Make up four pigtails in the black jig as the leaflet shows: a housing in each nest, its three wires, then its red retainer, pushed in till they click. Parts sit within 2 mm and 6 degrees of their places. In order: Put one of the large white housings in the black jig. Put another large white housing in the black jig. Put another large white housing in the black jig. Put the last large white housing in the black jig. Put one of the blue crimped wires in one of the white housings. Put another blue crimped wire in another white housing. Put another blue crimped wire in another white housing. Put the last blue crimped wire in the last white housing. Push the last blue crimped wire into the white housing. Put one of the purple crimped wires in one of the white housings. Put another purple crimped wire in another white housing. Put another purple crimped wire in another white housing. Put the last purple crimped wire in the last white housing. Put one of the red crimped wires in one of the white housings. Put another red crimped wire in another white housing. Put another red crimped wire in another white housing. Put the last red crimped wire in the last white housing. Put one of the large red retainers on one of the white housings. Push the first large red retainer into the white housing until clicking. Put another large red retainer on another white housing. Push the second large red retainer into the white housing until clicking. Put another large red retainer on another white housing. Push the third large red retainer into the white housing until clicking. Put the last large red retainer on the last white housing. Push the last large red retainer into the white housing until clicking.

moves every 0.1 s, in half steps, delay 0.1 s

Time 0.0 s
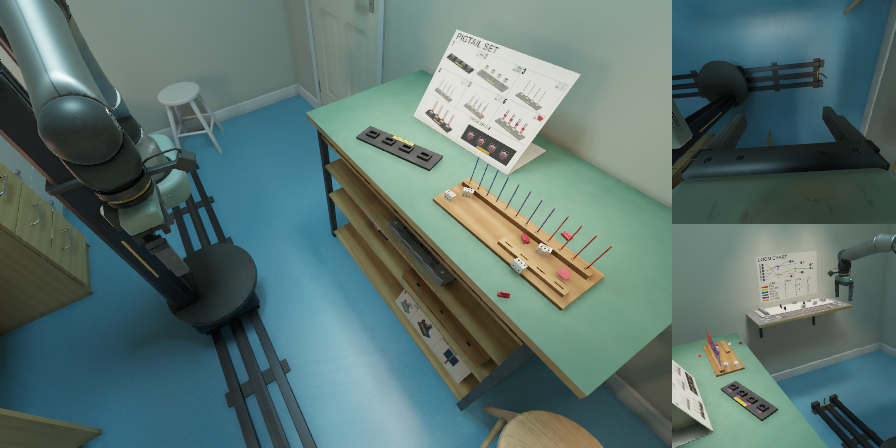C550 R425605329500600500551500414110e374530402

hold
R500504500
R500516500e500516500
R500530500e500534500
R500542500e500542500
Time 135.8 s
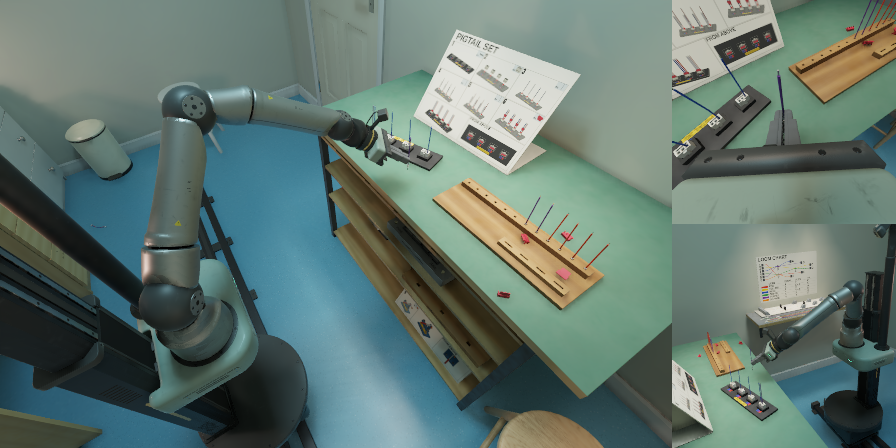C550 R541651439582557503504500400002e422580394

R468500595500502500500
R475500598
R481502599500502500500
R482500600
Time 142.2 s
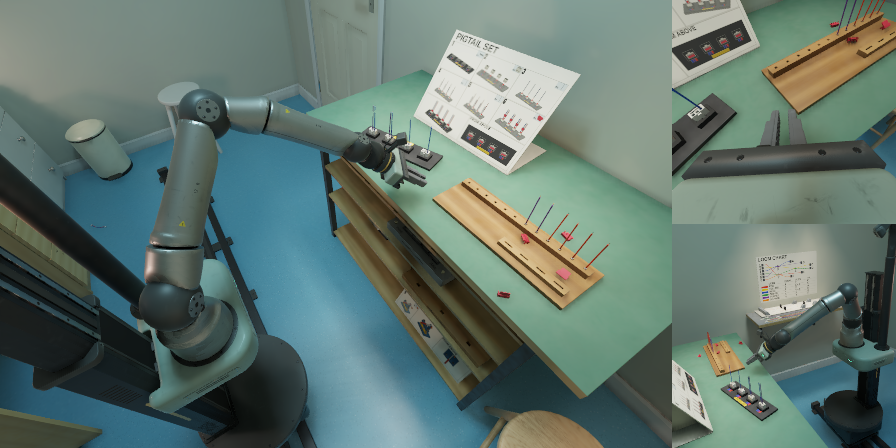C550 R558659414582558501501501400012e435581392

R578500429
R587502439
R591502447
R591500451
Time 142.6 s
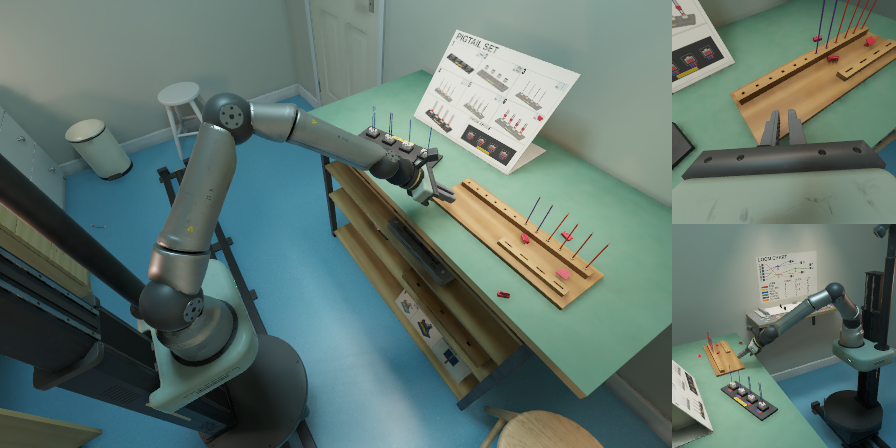C550 R575659399582557501500501400012e451582384

R593500450500500498500
R593500450
R592502453
R588500454e580524429
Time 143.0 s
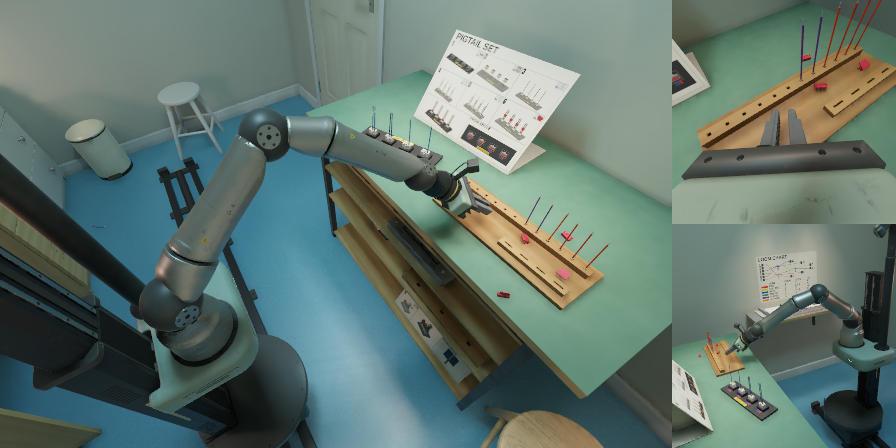C550 R596659388583556500500500400012e470586372

R568502466e563522441
R547502479e541520462
R523500493e521512483
Re505504495
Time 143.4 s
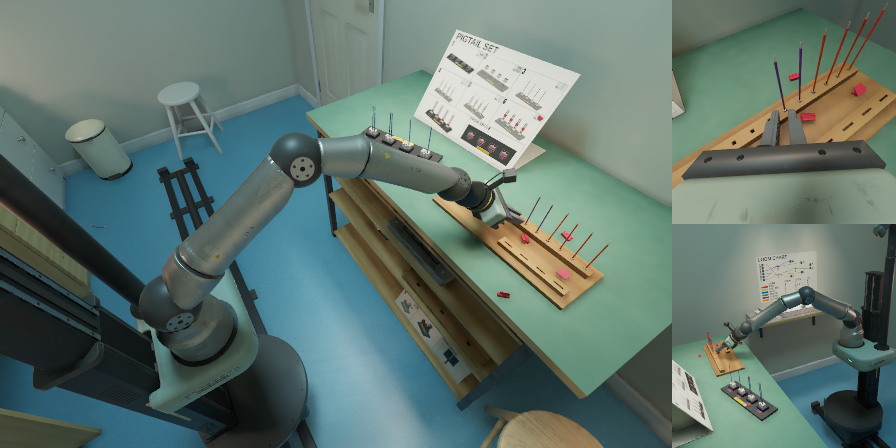C550 R609660381583556500500500400012e480591362

hold
hold
hold
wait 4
R508500500500500498500
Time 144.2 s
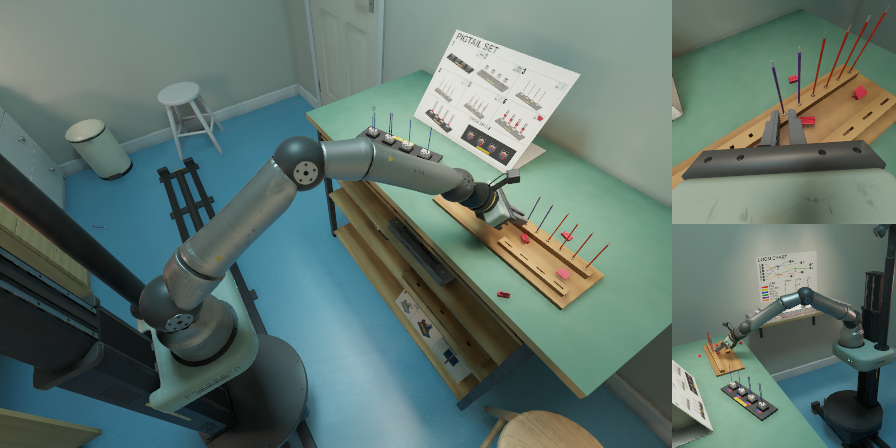C550 R610660381583556501500500400012e480591362

R515502501
R515502501
R510500500
R506502499
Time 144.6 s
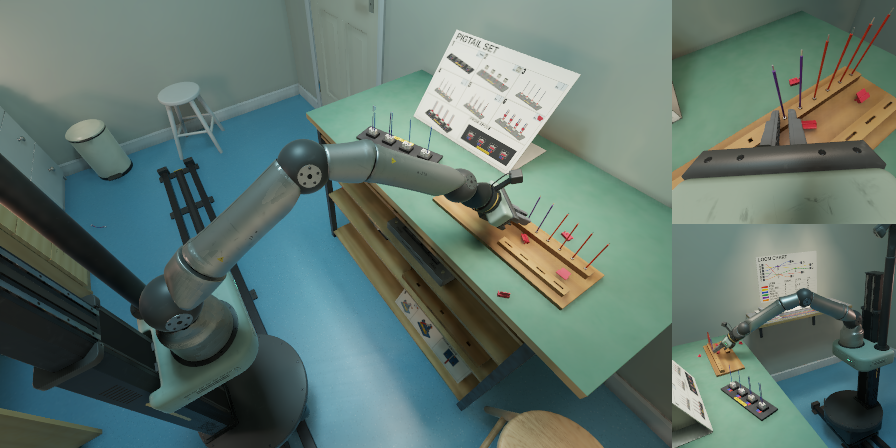C550 R612660381583555500500500400012e482593362

hold
hold
R500500500500498500488
hold
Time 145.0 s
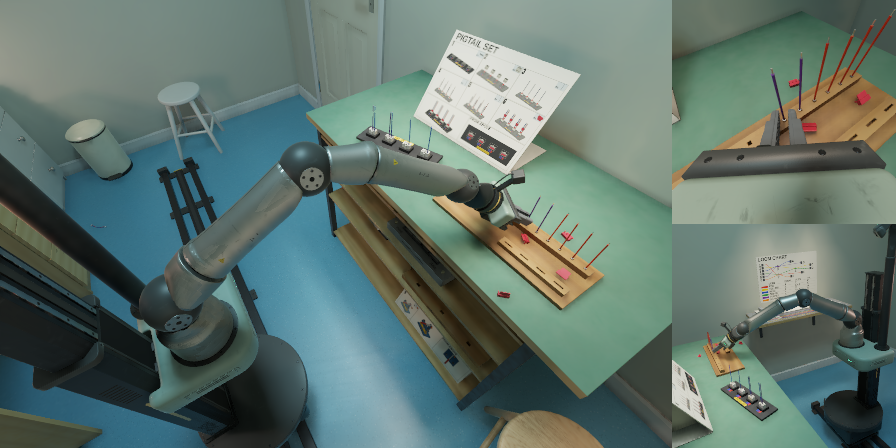C550 R613660381583556501501500400012e482593361

R500500500
hold
hold
hold
R500488500
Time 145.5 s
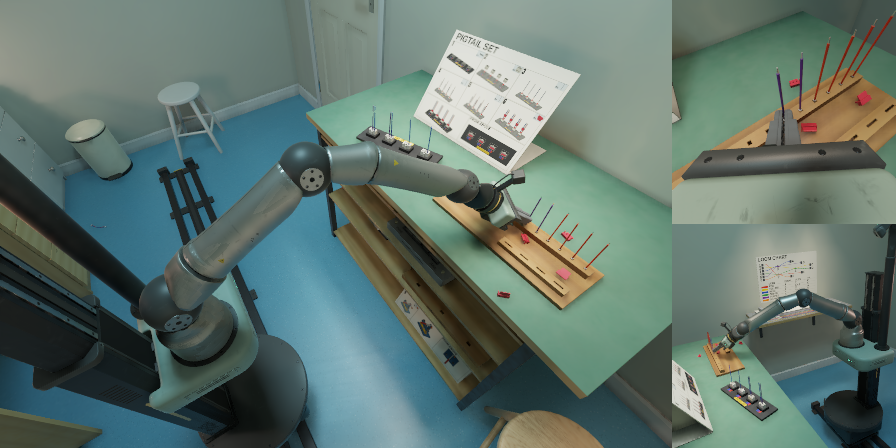C550 R613660381583556501501500400002e482593361

R498476500
R498474500
R498476500
R484474504
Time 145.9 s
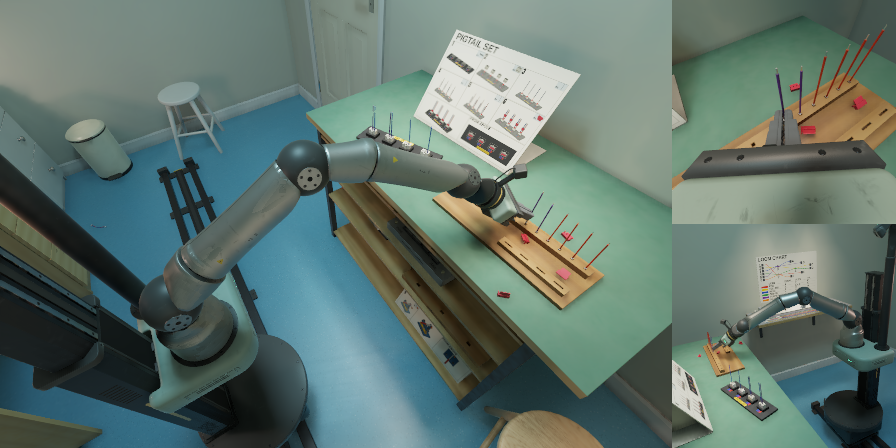C550 R612655381583555501501500400002e481590359

R466474512
R439482528
R417494539
R408498545498502500500
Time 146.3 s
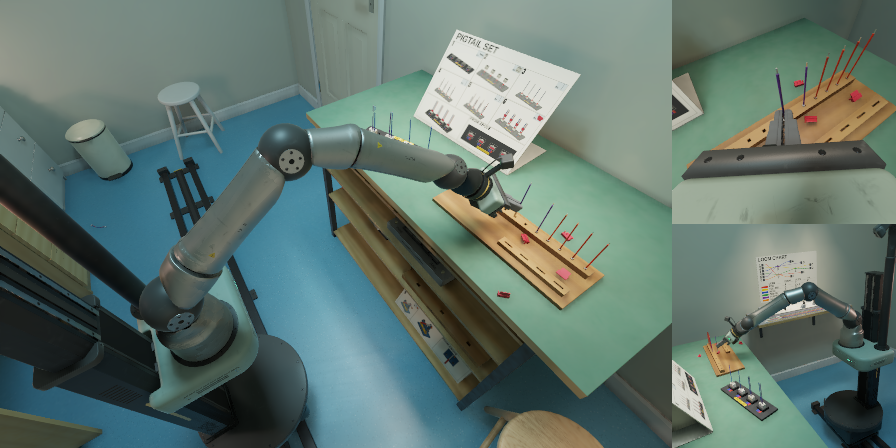C550 R600651387583555502502500400002e470582367

R407502543498502502500
R405502544
R406500546
R410500555e423486540
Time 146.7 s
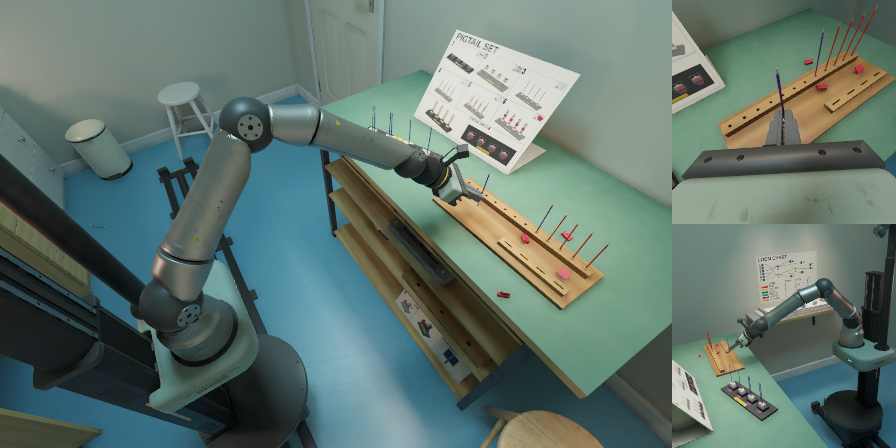C550 R579651397583556501501500400002e451577379

R418502562e432492534
R428502572e440500532
R434500580e449504528
R437500584500500502500e456506524
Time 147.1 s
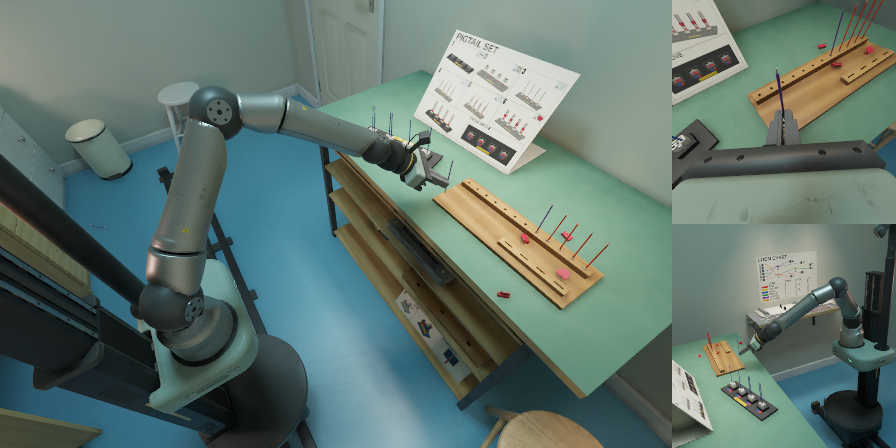C550 R563651412583556501501500400002e438576386

R437502586e460508523
R444502587
R452500589
R466500596
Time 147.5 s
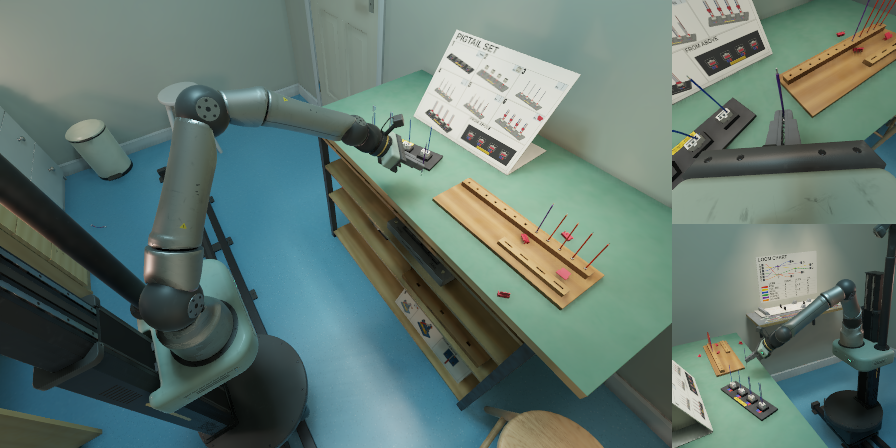C550 R550651431582557501501500400002e431579391

R478502603500500502500
R486502604
R488500601
R488500601
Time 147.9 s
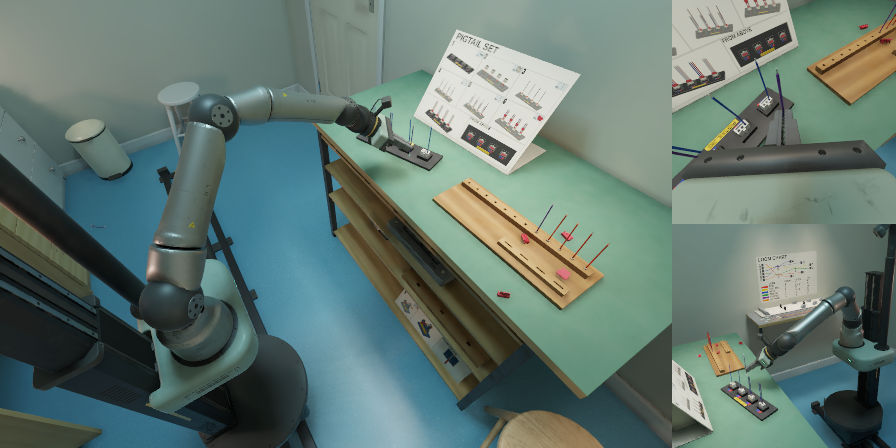C550 R546651454582558500500500400002e434588397

R491502594
R504506565
R518510533
R517506511
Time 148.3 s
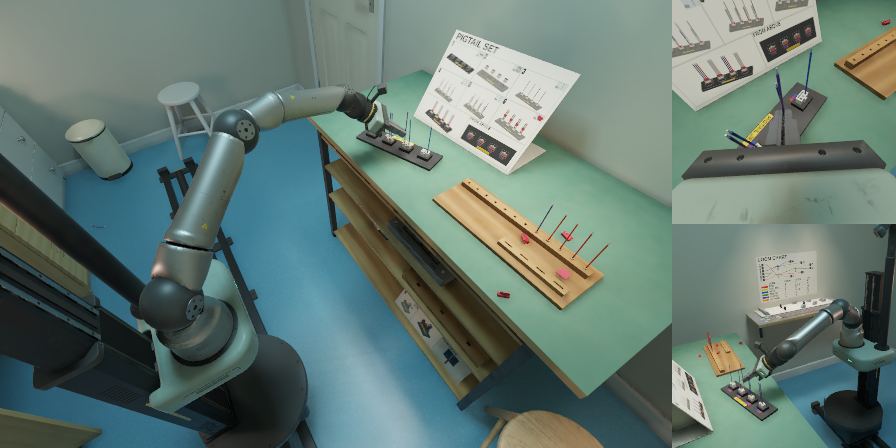C550 R547653469582558500501500400002e441600402

hold
R500500500
hold
R500500500
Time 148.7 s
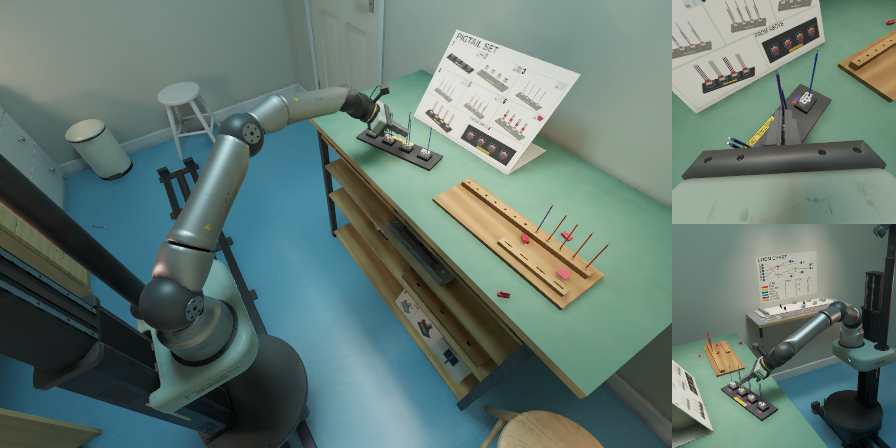C550 R548653469582558501501500400002e441601402

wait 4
R500502500
R502504500
R502506500
R500508500
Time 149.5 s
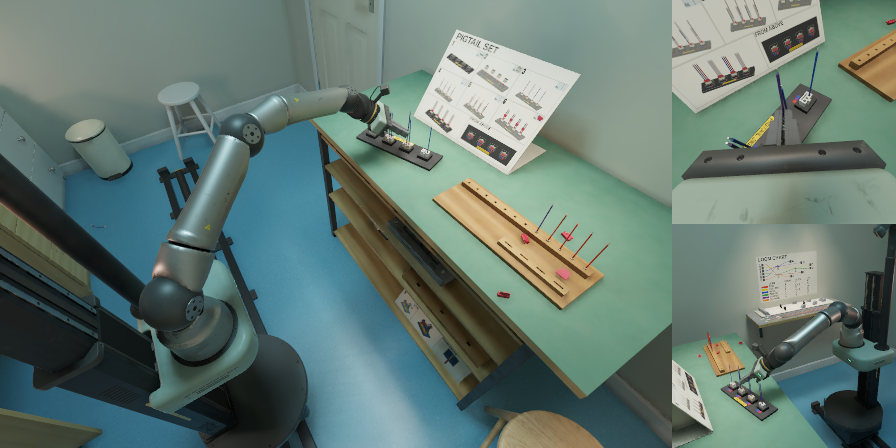C550 R548654469582558501501500400002e442601402

R500510500
R500510500
R500506500
hold
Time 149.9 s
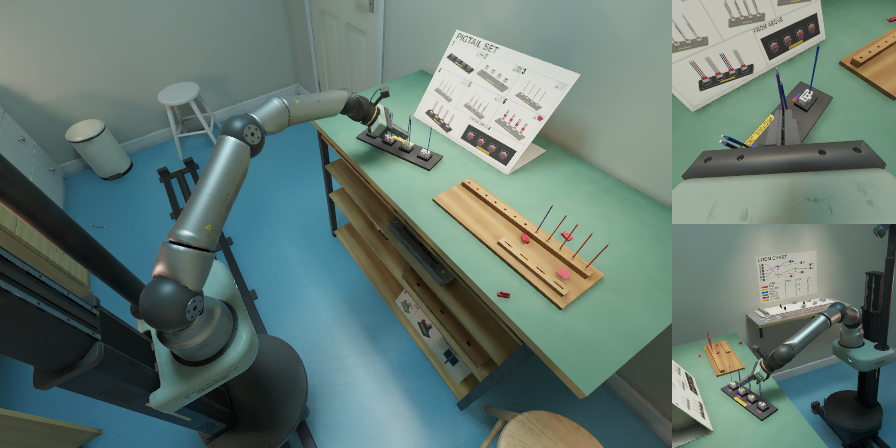C550 R548655469582558501501500400002e441602402

hold
R500510500
R500520500498500500500
R500524500
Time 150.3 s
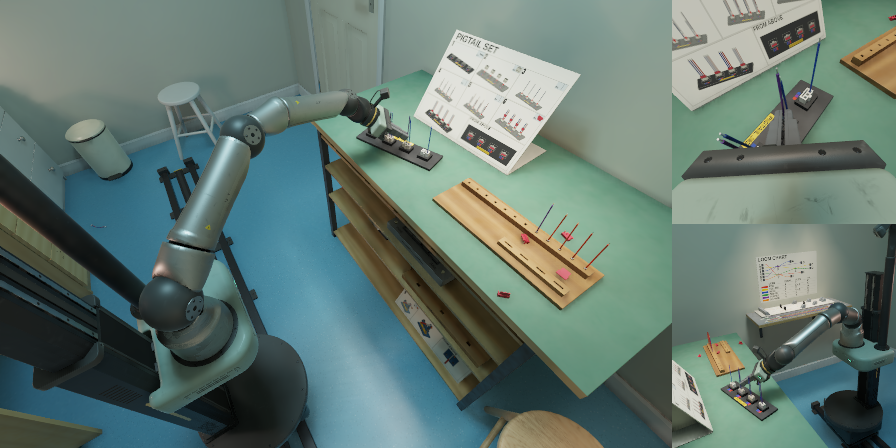C550 R548658469582558501501500400002e441603403

R500522500
R500522500
R500526500
R500520500
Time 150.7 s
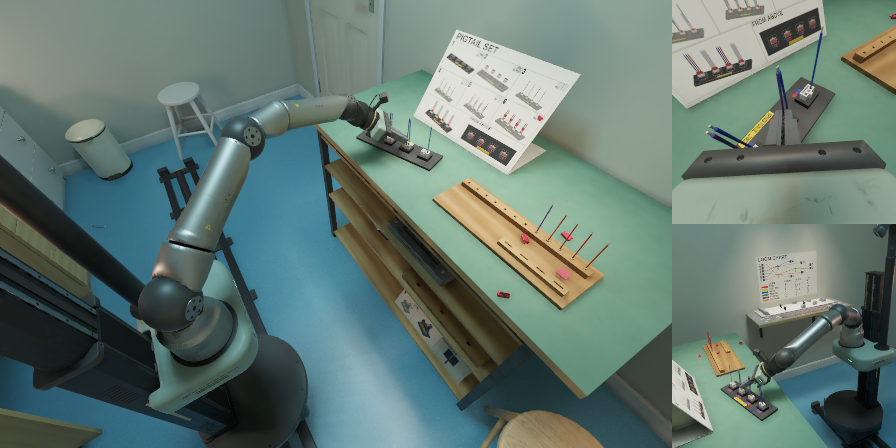C550 R548659469583556501501500400002e441605404

R500508500499500506500
R500500500
R500494500
R500492500
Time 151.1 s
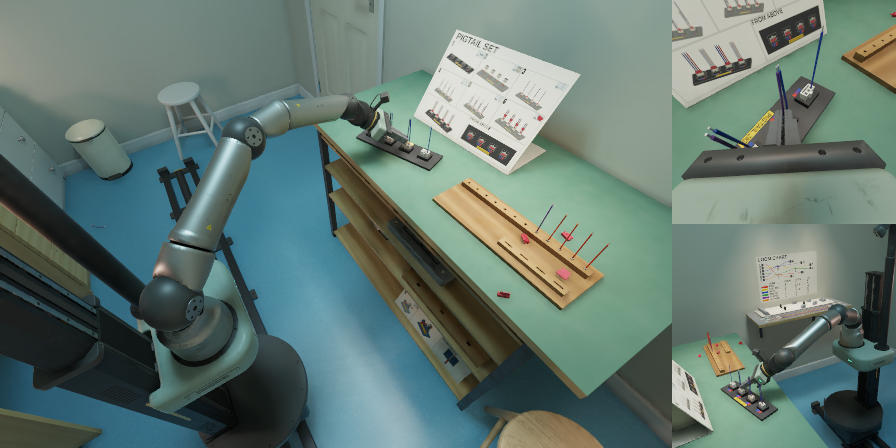C550 R548659469581558501501499400002e442604403

hold
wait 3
R498502500
R498506500500500500510
hold
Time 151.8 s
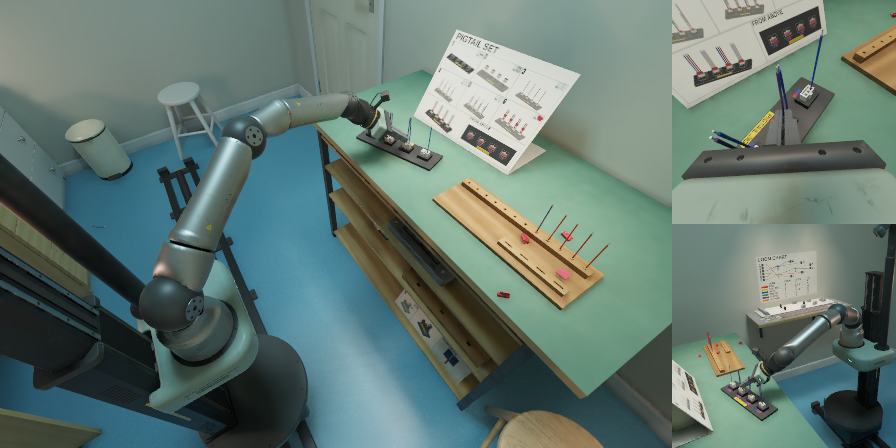C550 R548659469581558501501500400002e442604403

hold
hold
hold
hold
R485494489
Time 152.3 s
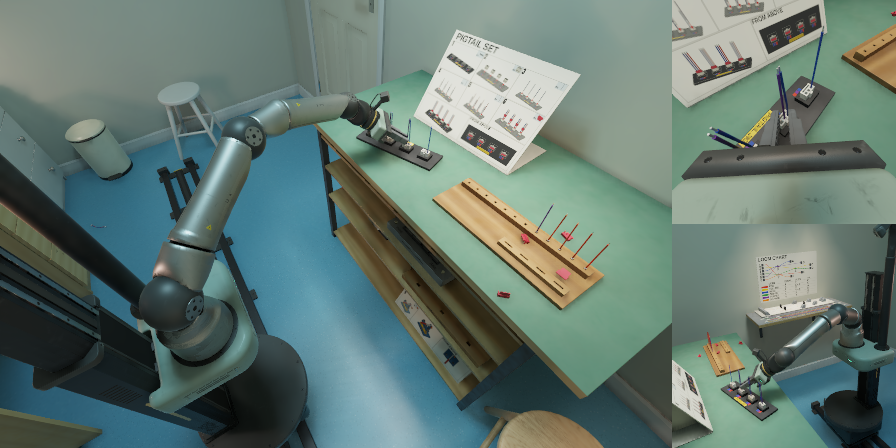C550 R548659469581558501501500400012e442604403

R471490472
R482492438
R506500408
R515502394
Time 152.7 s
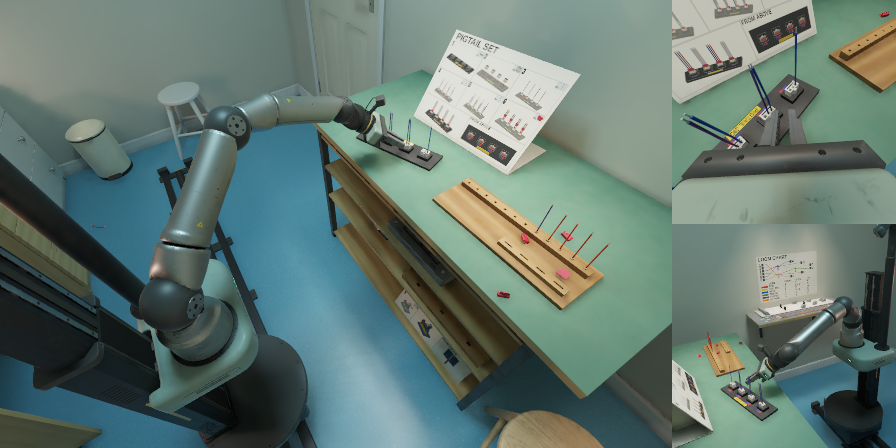C550 R545658456581558501501500400012e434592400

R515502394500500498500
R517500394
R519500393
R532502398
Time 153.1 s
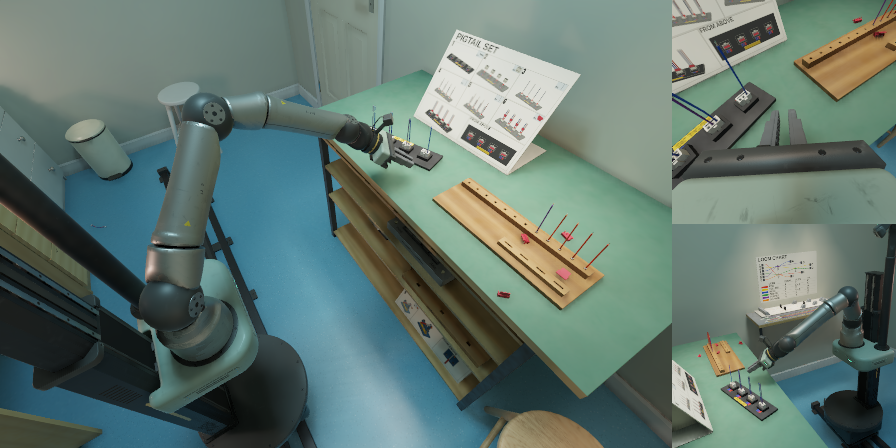C550 R549658433582557501501500400012e429583395

R546502404
R557502407500502500500
R562502412
R565502414
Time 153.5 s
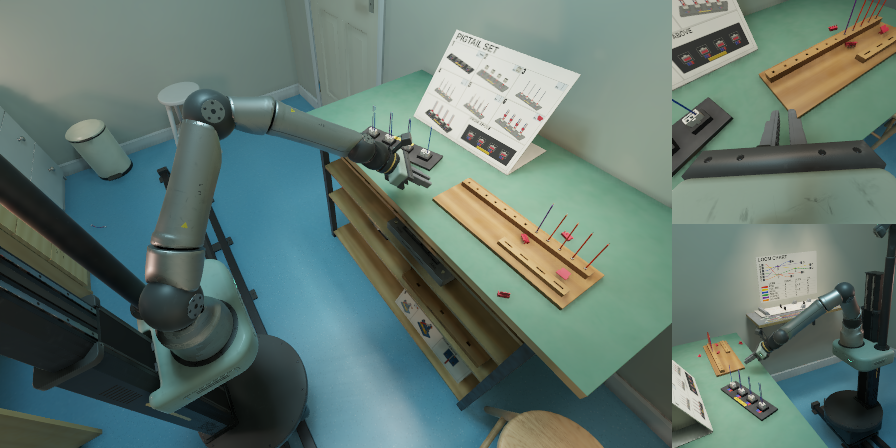C550 R560659412582557500501500400012e436581391

R565500414500500498500
R570500421
R578502429
R588502435
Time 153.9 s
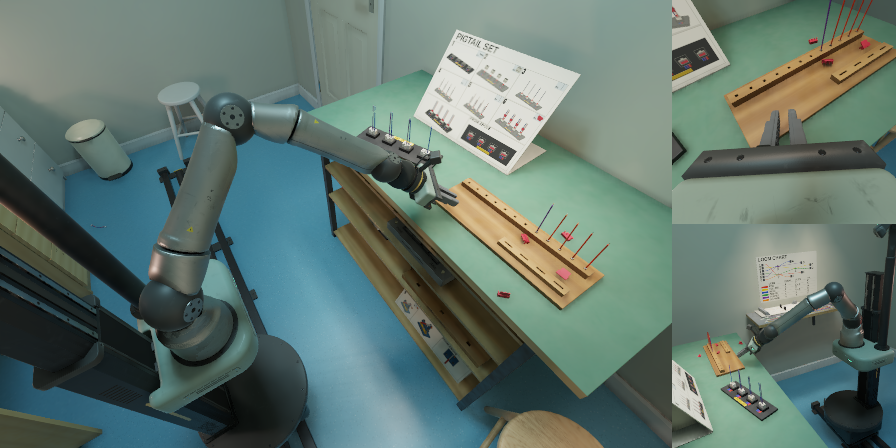C550 R576659394582557500500500400012e449581384

R592500446
R595500450
R595500450
R596502452e587524421
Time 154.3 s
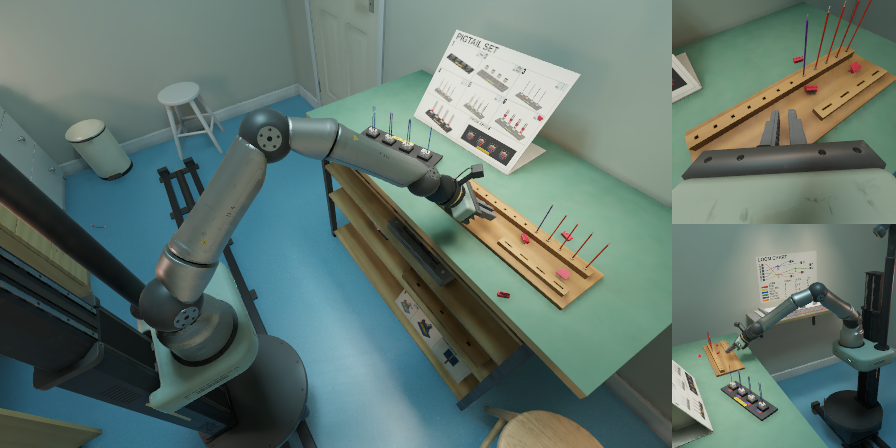C550 R597659383582557500500499400012e469584370

R590502453e582530420
R572500463502500498500e561528435
R549500479e541524456
R525500492e520514479
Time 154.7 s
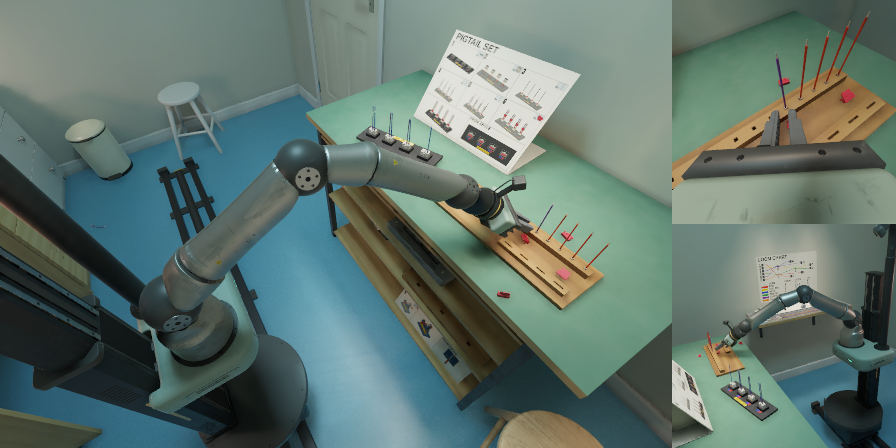C550 R613659374583556500500500400012e483590356

hold
hold
hold
hold
hold
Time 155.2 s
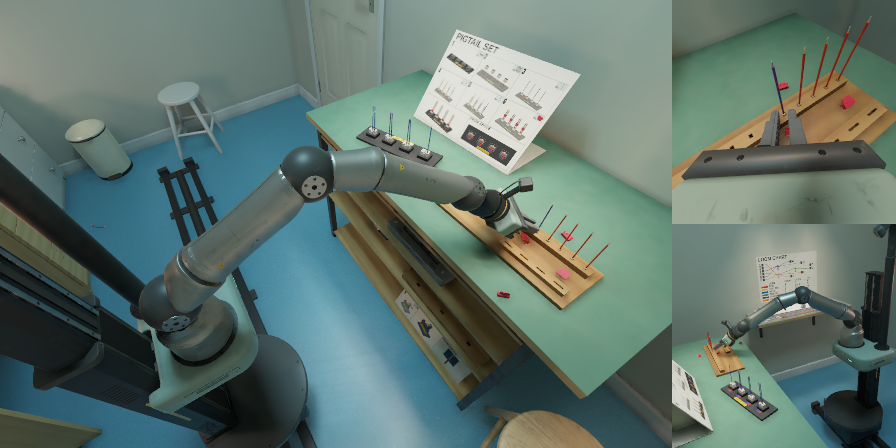C550 R614659374583556500500500400012e484591355

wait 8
R506502501
R515502501500498500500
R515504501
R512502499500500500500
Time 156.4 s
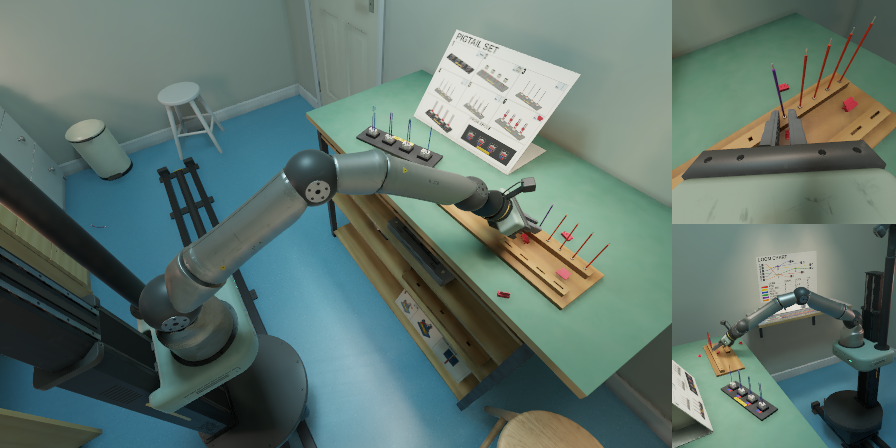C550 R616660374583556501501500400012e486593354

hold
R502500500
hold
R500500500500500500488
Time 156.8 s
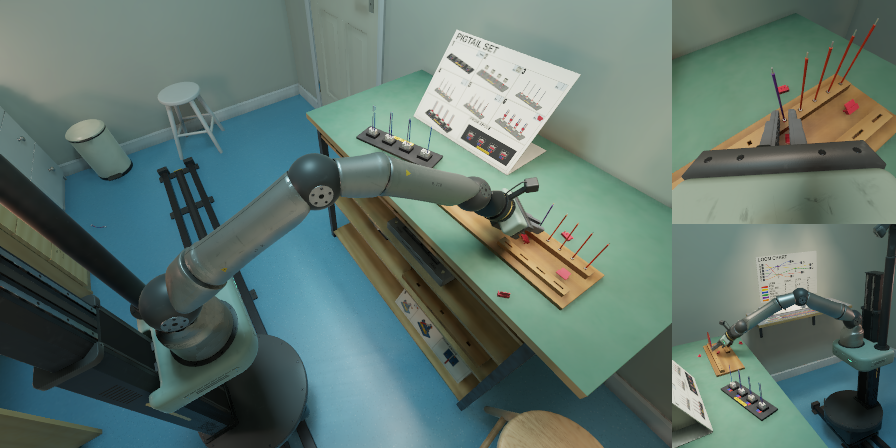C550 R617660374583556501501500400012e487593353

hold
hold
hold
hold
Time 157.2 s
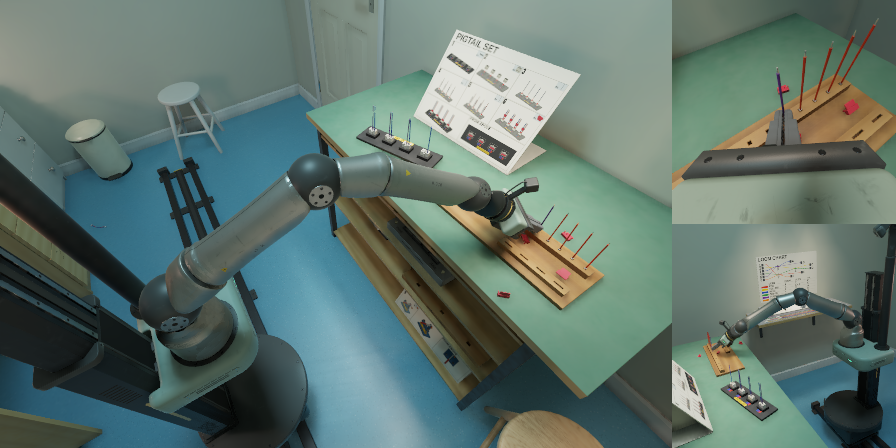C550 R617660374583556501501500400002e487594353

hold
R500488500
R500476500
R500474500
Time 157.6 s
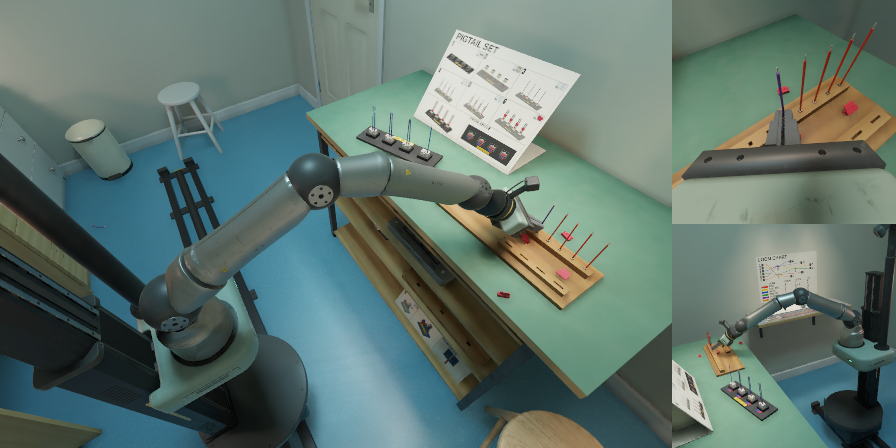C550 R617657374583556501501500400002e486592352

R498478500
R483474506
R462472515
R437482531
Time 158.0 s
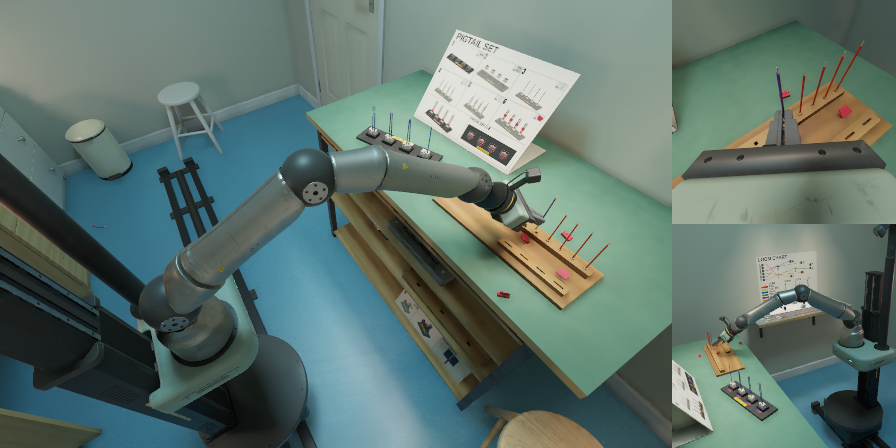C550 R613652376583556501501500400002e482587353

R415496542500502500500
R404500546498504500500
R404500546498504502500
R404500546500504502500
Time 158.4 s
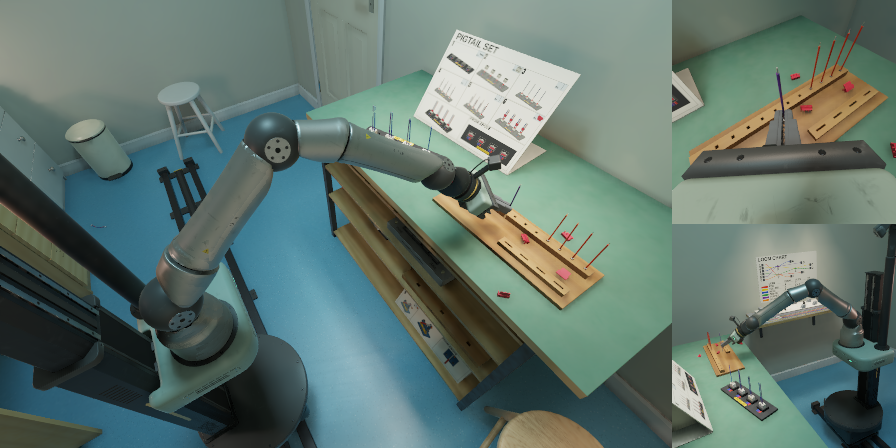C550 R593651386583556500500500400002e465578368

R407500550500504500500
R416502564
R427502576500504500500e441498538
R435502582e453500529
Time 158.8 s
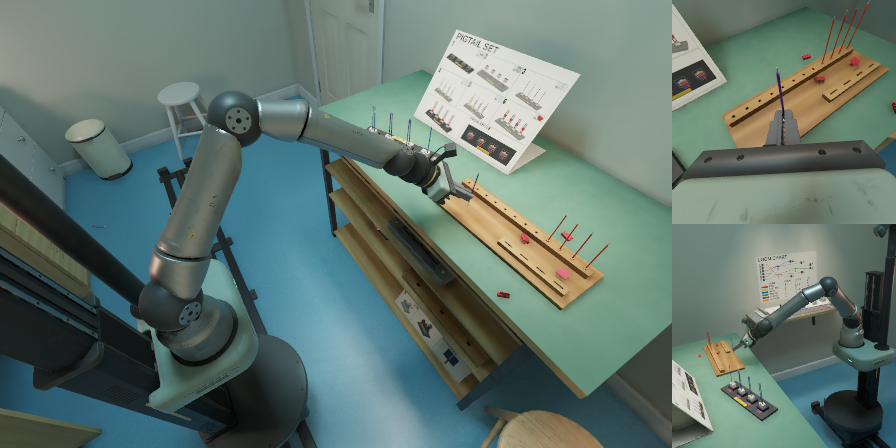C550 R574651399583556498497500400002e448576380

R438500588500504500500
R443500591
R447502594500502500500
R463502599498502500500
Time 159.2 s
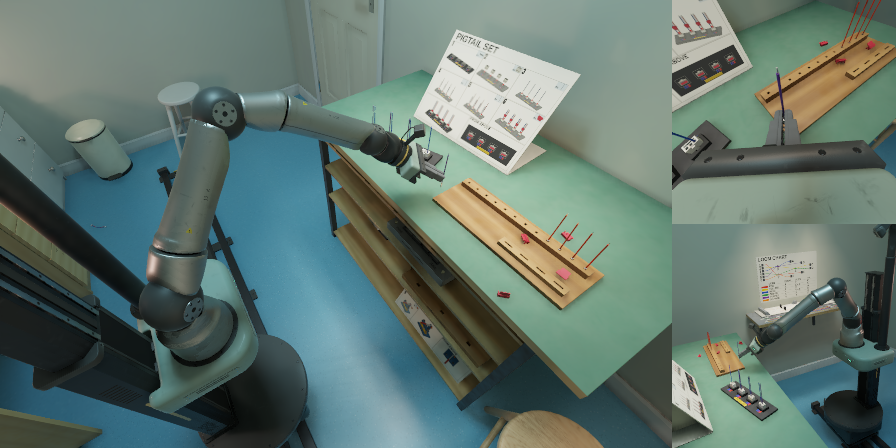C550 R562651419583556496495500400002e440578386

R481502605500502500500
R491500605500502500500
R493500606500502500500
R495500606500502500500
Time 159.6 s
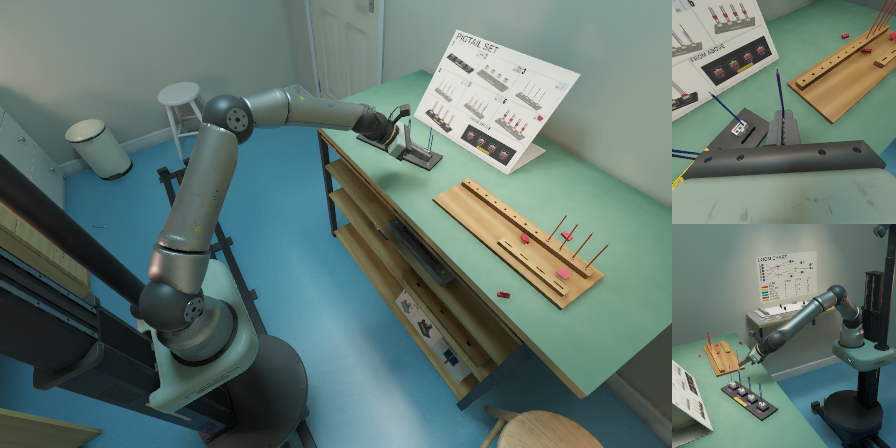C550 R558651442582556494493500400002e444587392

R497502597
R509506568502500500500
R520510534
R517508513500500500500
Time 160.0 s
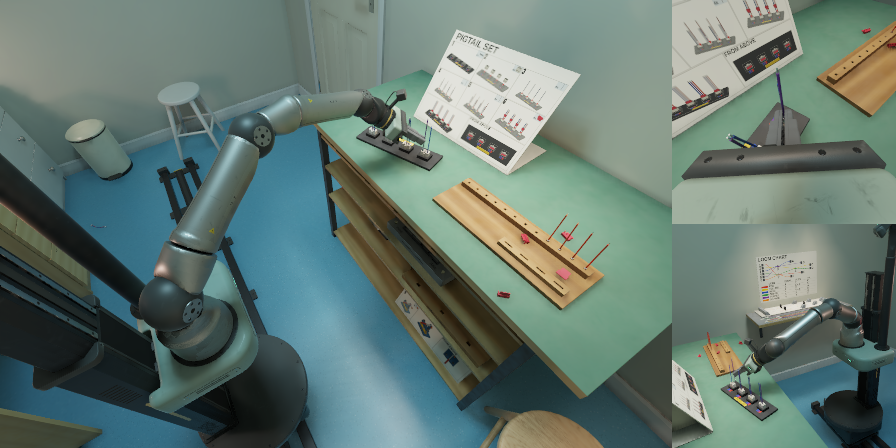C550 R560653457582556493492500400002e450600397

hold
hold
hold
hold
hold
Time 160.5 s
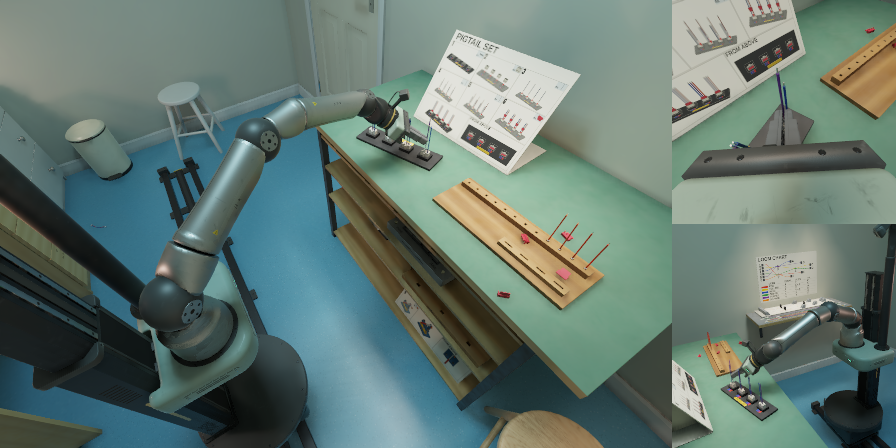C550 R561653458582556493492500400002e451602397

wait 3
R502502500
hold
R502506500
R500508500502500500500
R500510500
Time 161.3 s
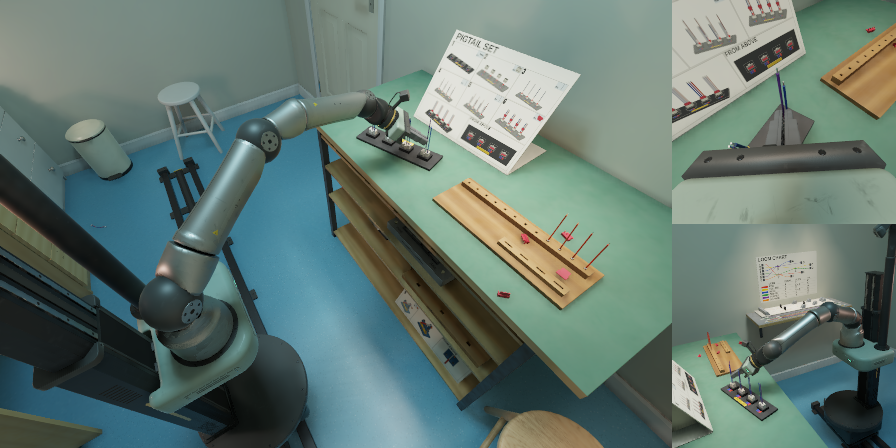C550 R561654458582556494492500400002e451602398

R500510500
hold
hold
hold
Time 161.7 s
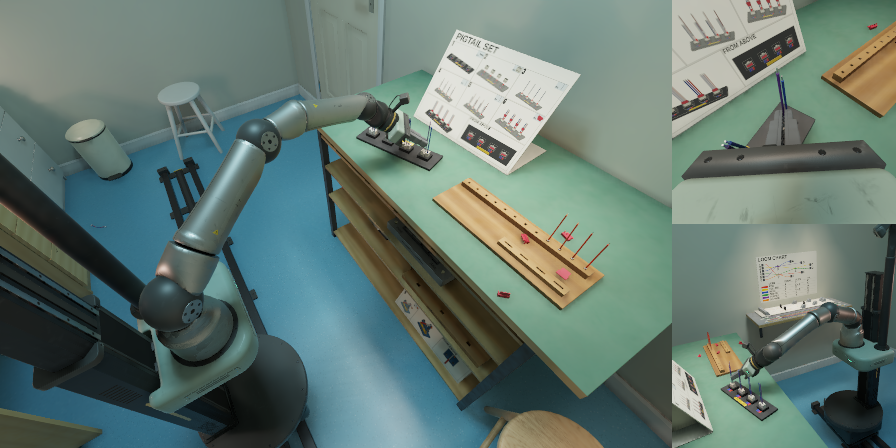C550 R561655458582556494492501400002e451603398

R500510500
R500520500498500500500
R500526500
R500524500
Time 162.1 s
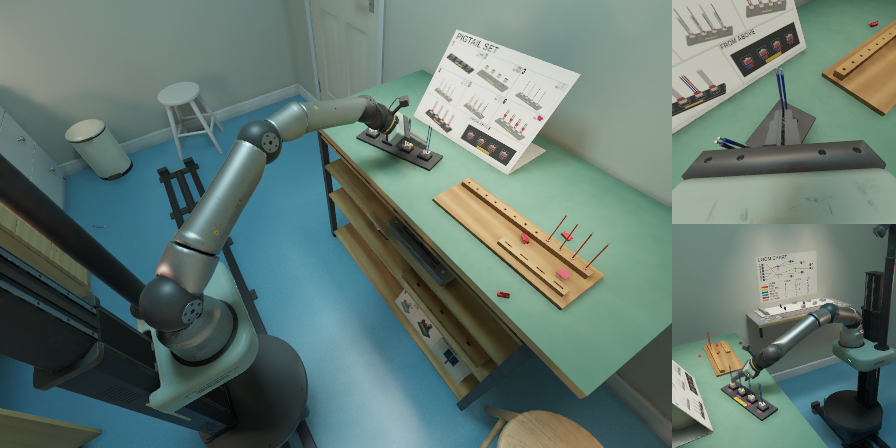C550 R561659458582556493492500400002e452604399

R500520500
R500526500
R500520498
R500508498
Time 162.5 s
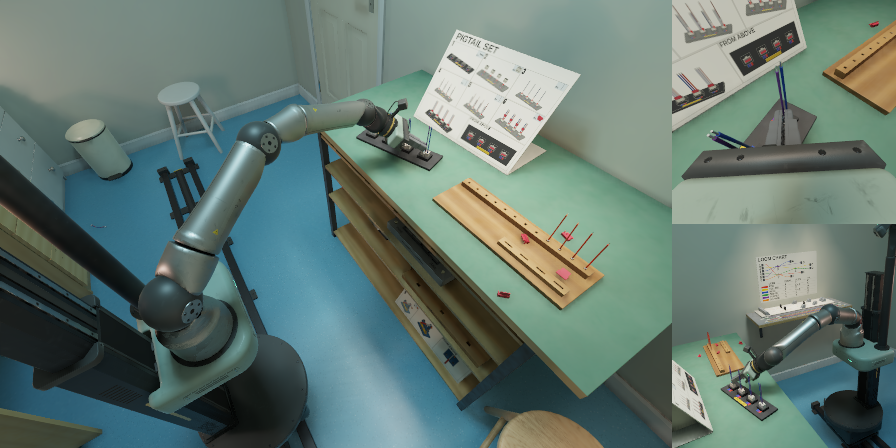C550 R561659458584555493492500400002e451605399

R500500500
R500494500
R500492500
hold
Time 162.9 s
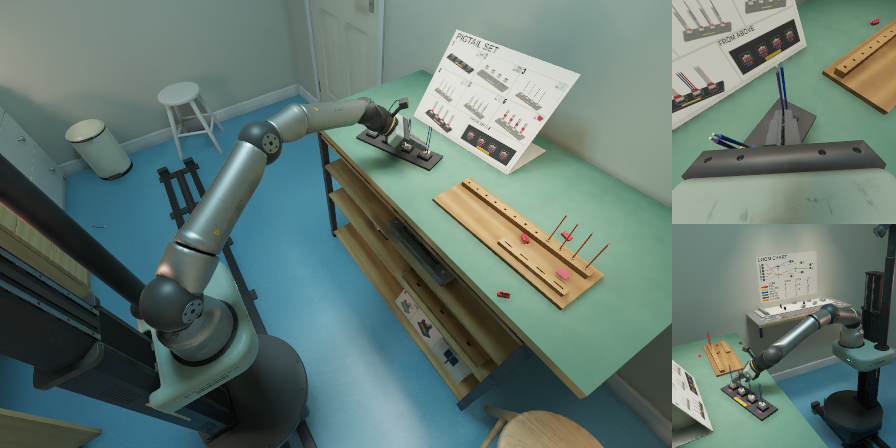C550 R561659458582556493492500400002e452604399

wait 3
R500502500
R500506500500500500510
hold
hold
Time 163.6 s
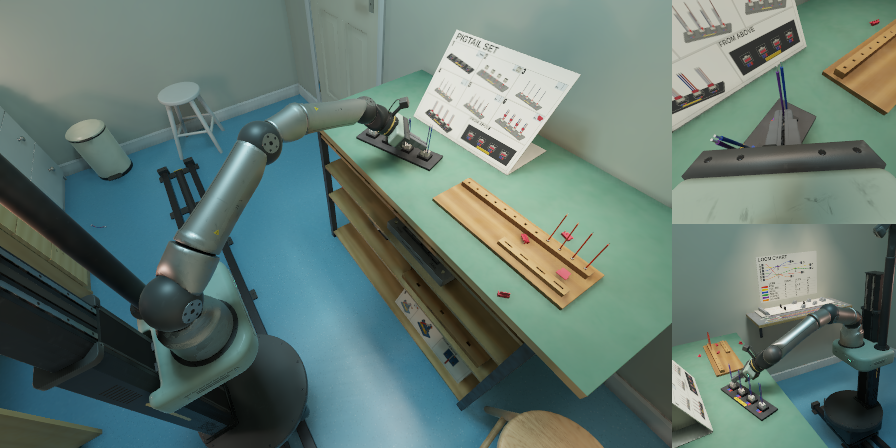C550 R561659458582557493492500400012e452605399

hold
hold
hold
R482494492
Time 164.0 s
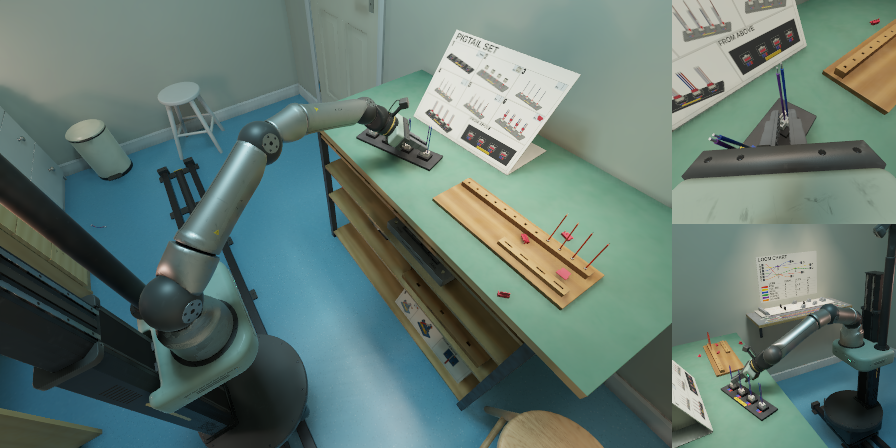C550 R561659458582556493492500400012e452605399

R468490478
R478490448
R500500416
R508502400
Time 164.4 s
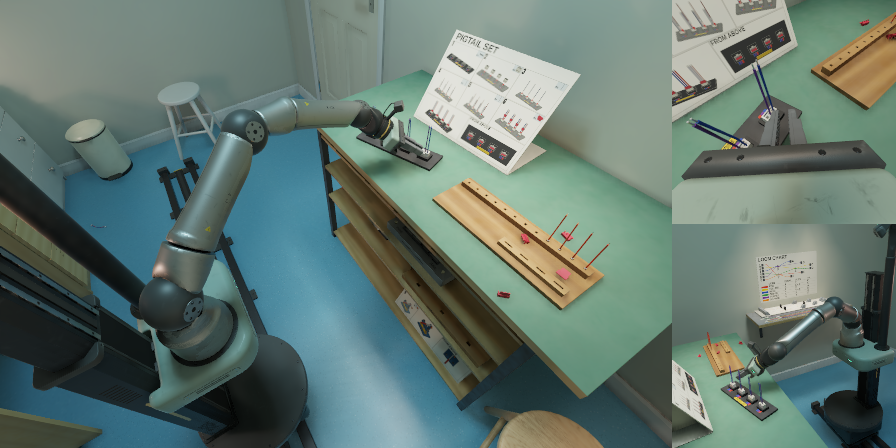C550 R557658447582556493492500400012e444593396

R508502398
R508502398e486454472
R510500397
R521500403
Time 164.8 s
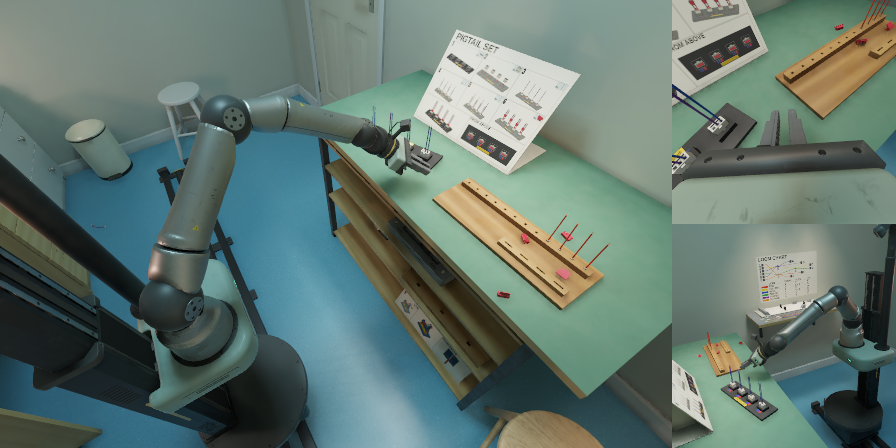C550 R559658424582556494492500400012e440583391

R535502408
R549502409
R554502412
R557502415
